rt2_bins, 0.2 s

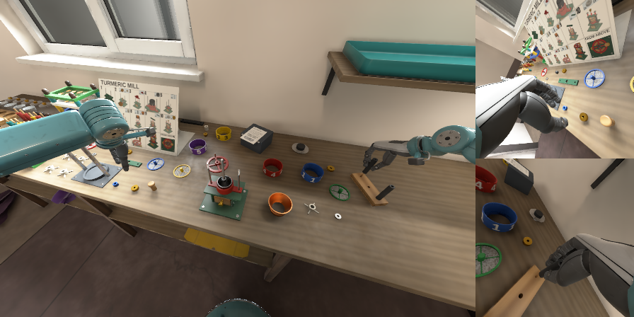R 568 -497 88, 1 0 -100, 97 25 1, 7, tips 15 34 125, 25 56 126, 6 56 125. L 521 376 146, -15 14 -98, -71 -71 0, 33, tips 15 -23 125, 24 -70 125, 7 -71 125. Base. Head 0 45. Camera 166 0 524, 71 0 -71, 0 -100 0

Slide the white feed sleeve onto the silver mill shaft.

0 124 136 148 128 128 128 255 128 128 128 128 128 128 128 128 128 128 128 128 128 128 128 167 128 128 128 128 128 128 128 128 128 128 128 128 128 128
